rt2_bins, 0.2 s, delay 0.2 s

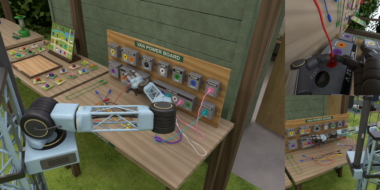R 613 544 108, -11 91 -40, -19 38 91, 7, tips 0 -18 157, 30 94 177, 0 12 161, -30 94 177. Base. Camera 178 -888 985, 29 79 -54, 94 -34 1

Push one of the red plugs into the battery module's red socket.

0 132 129 129 128 128 128 255 128 131 125 128 128 128 128 123 123 128 128 128 128 128 128
